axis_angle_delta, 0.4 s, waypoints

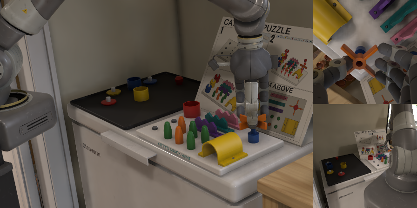R 381 -538 90, 0 0 -100, 92 39 0, 40, tips 0 -34 176, 30 32 178, 0 29 177, -30 33 178. Base. Camera -755 -1031 591, 77 53 -35, 54 -84 -9

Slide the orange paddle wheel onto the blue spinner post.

position: 0.0 0.0 -1.4; rotation: -0.42 -0.82 -0.40 0.1; gripper: 2.5; thumb: 0.0 0.4 -0.1; index: 0.0 -0.3 -0.1; middle: 0.0 0.0 0.0; ring: 0.0 -0.3 -0.1
base: 0.0 0.0 0.0
